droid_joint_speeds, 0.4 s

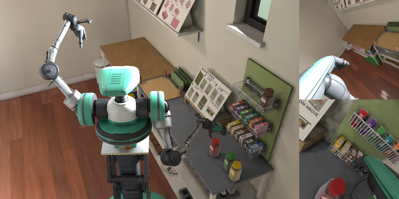R joints -43 5 59 130 18 -64 30, 134 -597 197, 5 -13 -99, 41 -90 13, 67, tips 15 5 125, 21 88 126, 4 87 125, -13 88 122, -28 90 109. L joints -6 141 47 75 126 -92 23, 393 268 793, 0 0 -100, -100 0 0, 96, tips 15 12 123, 21 -106 124, 4 -106 125, -13 -107 122, -28 -104 102. Torso joints 436. Base. Camera -1250 -210 1543, 80 3 -60, 1 -100 -4

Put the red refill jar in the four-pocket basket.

[0.03, -0.06, -0.08, -0.09, -0.09, 0.13, -0.01, 0.30, 0.000, 0.000, 0.000, 0.000, 0.000, 0.000, 0.000, 0.000, 0.000, 0.000, 0.000, 0.000, 0.000, 0.000, 0.000, 0.00, -0.01, 0.00, 0.00, 0.00, 0.00, 0.00, 0.00, 0.000, 0.000, 0.000, 0.000, 0.000, 0.000, 0.000, 0.000, 0.000, 0.000, 0.000, 0.000, 0.000, 0.000, 0.000, 0.000, 0.000, 0.000, 0.000]
